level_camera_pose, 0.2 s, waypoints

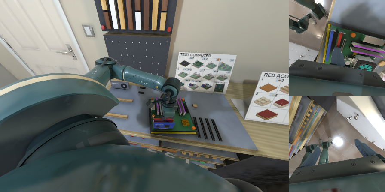R 504 331 -125, 0 100 0, 69 0 -72, 110. L 105 442 287, 0 100 1, 0 -1 100, 0. Base. Head 46 44. Camera 547, 0 70 72, 100 0 0
R626583219500600500569500428110 L526610322500600501500499600000 B500500500 E500500

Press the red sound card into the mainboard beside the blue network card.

L526615321499600500500500600000 E499500
